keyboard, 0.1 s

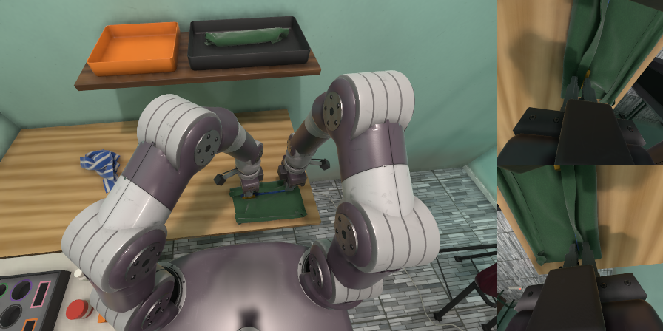R 138 662 361, 0 100 1, -18 -1 98, 12. L -3 663 340, -1 100 -1, 22 -1 -98, 12. Base. Head -6 56. Camera 1460, 0 83 56, 100 0 0

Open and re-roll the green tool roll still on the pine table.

R> s1 z4 L> s1 z4
